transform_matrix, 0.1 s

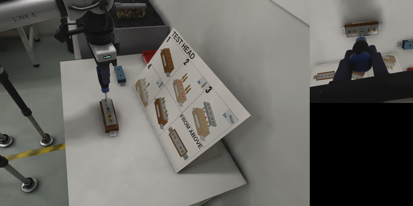R 686 -164 223, 1 -1 -100, -40 92 -1, 31. Camera 764 -583 617, 13 63 -77, 99 -5 13
matrix: -0.917 -0.399 0.005 0.686 -0.399 0.917 -0.009 -0.164 -0.001 -0.010 -1.000 0.223; gripper: 0.031

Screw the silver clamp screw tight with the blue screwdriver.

matrix: -0.990 0.139 0.009 0.687 0.138 0.990 -0.003 -0.164 -0.010 -0.001 -1.000 0.219; gripper: 0.022
